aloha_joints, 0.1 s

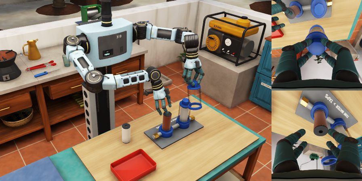R joints 67 7 -77 81 -127 78 126, 522 84 206, 30 21 -93, -57 82 0, 53, tips 19 -35 132, 19 34 131, -19 34 131, -19 -34 131. L joints 87 41 -71 86 -103 96 123, 581 218 363, 24 0 -97, 15 99 4, 18, tips 20 16 130, 19 -18 130, -19 -17 130, -19 17 130. Torso joints 808. Base. Camera 1387 -754 1065, -69 50 -53, 58 81 1
[1.520, 0.724, -1.245, 1.505, -1.805, 1.679, 2.145, 0.16, 0.020, 0.016, 0.130, 0.019, -0.018, 0.130, -0.019, -0.017, 0.130, -0.019, 0.017, 0.130, 1.169, 0.117, -1.343, 1.413, -2.214, 1.367, 2.202, 0.47, 0.019, -0.035, 0.132, 0.019, 0.034, 0.131, -0.019, 0.034, 0.131, -0.019, -0.034, 0.131, 0.808, 0.000, 0.000, 0.000]

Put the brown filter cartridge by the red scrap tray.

[1.505, 0.798, -1.236, 1.514, -1.851, 1.603, 2.078, 0.03, 0.018, -0.015, 0.111, 0.021, 0.029, 0.091, -0.017, 0.028, 0.093, -0.017, -0.030, 0.091, 1.128, 0.057, -1.380, 1.311, -2.255, 1.273, 2.164, 0.48, 0.019, -0.035, 0.132, 0.019, 0.034, 0.131, -0.019, 0.034, 0.131, -0.019, -0.034, 0.131, 0.808, 0.000, 0.000, 0.000]
